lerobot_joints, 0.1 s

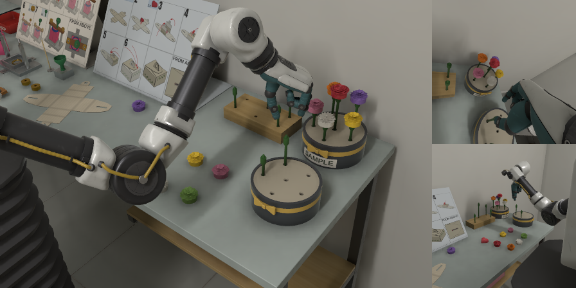R joints 41 32 92 6 -101 35, 541 -491 182, 0 0 -100, 69 -72 0, 22, tips 15 21 125, 15 73 126, 6 44 69, -9 40 62, -21 39 56. Torso joints 302. Base. Camera -171 -877 725, 61 50 -61, 60 -80 -5
{"j1.pos": 41.3, "j2.pos": 32.0, "j3.pos": 92.1, "j4.pos": 6.0, "j5.pos": -100.8, "j6.pos": 35.5, "grip.pos": 23, "thumb_x.pos": 14.9, "thumb_y.pos": 21.5, "thumb_z.pos": 124.6, "index_x.pos": 14.9, "index_y.pos": 72.6, "index_z.pos": 125.6, "middle_x.pos": 6.5, "middle_y.pos": 43.6, "middle_z.pos": 68.7, "ring_x.pos": -9.3, "ring_y.pos": 40.1, "ring_z.pos": 62.1, "little_x.pos": -20.9, "little_y.pos": 38.8, "little_z.pos": 55.9, "t1.pos": 302.5, "forward.pos": 0.0, "left.pos": 0.0, "turn_left.pos": 0.0}

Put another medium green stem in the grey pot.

{"j1.pos": 48.2, "j2.pos": 25.1, "j3.pos": 82.4, "j4.pos": 2.0, "j5.pos": -95.3, "j6.pos": 27.3, "grip.pos": 23, "thumb_x.pos": 15.0, "thumb_y.pos": 20.6, "thumb_z.pos": 124.5, "index_x.pos": 14.8, "index_y.pos": 73.1, "index_z.pos": 125.6, "middle_x.pos": 6.5, "middle_y.pos": 43.6, "middle_z.pos": 73.6, "ring_x.pos": -9.9, "ring_y.pos": 40.6, "ring_z.pos": 64.3, "little_x.pos": -20.9, "little_y.pos": 38.8, "little_z.pos": 57.9, "t1.pos": 302.4, "forward.pos": -0.1, "left.pos": 0.0, "turn_left.pos": 0.0}
